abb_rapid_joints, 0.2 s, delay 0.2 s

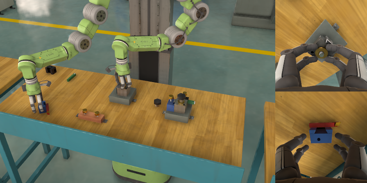R joints 28 27 5 63 142 115 78, 521 -435 38, 0 0 -100, 82 58 0, 76, tips 19 -47 146, 18 45 146, -18 45 146, -18 -45 146. L joints -49 -41 70 71 43 -124 133, 287 -38 89, 0 0 -100, -75 -66 0, 19, tips 19 19 130, 18 -16 130, -18 -16 130, -18 18 131. Torso joints 845. Base. Camera 1528 488 991, -77 -28 -57, -32 95 -2
T_ROB_R: MoveAbsJ [28.2,26.5,4.7,62.8,141.6,115.3,78.3], vmax, fine, tool0;
T_ROB_R: g_MoveTo 76.3;
T_ROB_R: Set_thumb [18.6,-46.9,146.2];
T_ROB_R: Set_index [18.4,45.4,146.4];
T_ROB_R: Set_middle [-18.4,44.7,146.1];
T_ROB_R: Set_ring [-18.4,-45.2,146.1];
T_ROB_L: MoveAbsJ [-48.8,-40.7,69.8,70.8,43.2,-124.0,133.4], vmax, fine, tool0;
T_ROB_L: g_MoveTo 18.8;
T_ROB_L: Set_thumb [18.5,18.6,129.7];
T_ROB_L: Set_index [18.4,-16.2,130.2];
T_ROB_L: Set_middle [-18.4,-16.3,130.4];
T_ROB_L: Set_ring [-18.4,17.9,130.6];
Set_torso [844.8];
Set_base [0.0,0.0,0.0];

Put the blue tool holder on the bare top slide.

T_ROB_R: MoveAbsJ [28.2,26.5,4.6,62.8,141.8,114.9,78.5], vmax, fine, tool0;
T_ROB_R: g_MoveTo 71.7;
T_ROB_R: Set_thumb [18.6,-44.4,146.2];
T_ROB_R: Set_index [18.4,44.1,146.4];
T_ROB_R: Set_middle [-18.4,44.5,147.1];
T_ROB_R: Set_ring [-18.4,-44.8,147.0];
T_ROB_L: MoveAbsJ [-47.6,-42.5,74.5,71.1,46.5,-129.3,133.7], vmax, fine, tool0;
T_ROB_L: g_MoveTo 33.4;
T_ROB_L: Set_thumb [18.5,24.9,130.2];
T_ROB_L: Set_index [18.4,-24.7,130.2];
T_ROB_L: Set_middle [-18.4,-25.0,130.5];
T_ROB_L: Set_ring [-18.4,25.9,130.3];
Set_base [0.1,0.0,0.0];
